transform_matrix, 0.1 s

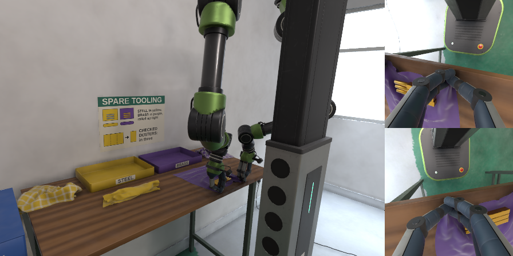R 200 -157 860, 0 24 -97, 0 97 24, 0, tips 0 -3 145, 12 0 146, -12 5 147. L 200 28 860, 0 -31 -95, 0 95 -31, 0, tips 0 4 145, 12 3 145, -12 -6 148. Base. Camera -430 777 1344, 73 -66 -21, -66 -75 4
right matrix: -1.000 -0.003 0.001 0.200 -0.003 0.971 0.240 -0.157 -0.002 0.240 -0.971 0.860; gripper: 0.000; thumb: 0.000 -0.003 0.145; index: 0.012 0.000 0.146; middle: -0.012 0.005 0.147
left matrix: -1.000 -0.004 0.001 0.200 -0.004 0.951 -0.309 0.028 0.000 -0.309 -0.951 0.860; gripper: 0.000; thumb: 0.000 0.004 0.145; index: 0.012 0.003 0.145; middle: -0.012 -0.006 0.148
base: 0.000 0.000 0.000

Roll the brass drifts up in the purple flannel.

right matrix: -1.000 -0.003 0.000 0.204 -0.002 0.968 0.252 -0.158 -0.001 0.252 -0.968 0.868; thumb: 0.000 0.021 0.129; index: 0.012 -0.017 0.136; middle: -0.012 -0.016 0.136
left matrix: -1.000 -0.004 0.001 0.204 -0.004 0.951 -0.309 0.028 0.000 -0.309 -0.951 0.869; thumb: 0.000 -0.020 0.130; index: 0.012 0.018 0.136; middle: -0.012 0.018 0.136
